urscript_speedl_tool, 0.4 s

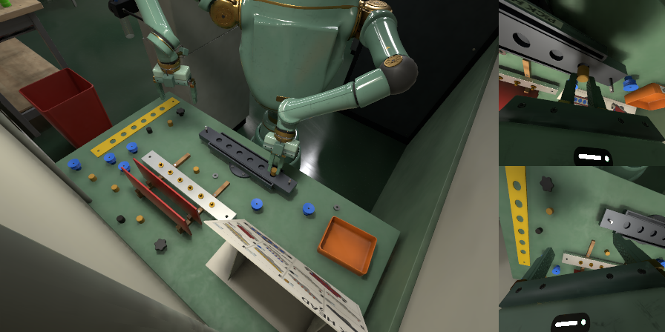R -244 592 725, 0 100 0, 99 0 -16, 110. L 103 713 499, -17 90 -41, 92 -1 -40, 20. Base. Camera 1657, 2 81 58, 100 -2 0

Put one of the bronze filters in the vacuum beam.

speedl(in_tool([0.000, 0.000, 0.000, 0.00, 0.00, 0.00]), a=5) # right
rq_move(0) # right
speedl(in_tool([0.006, 0.000, 0.023, 0.00, 0.00, 0.00]), a=5) # left
rq_move(255) # left
set_base([0.000, 0.000, 0.000])
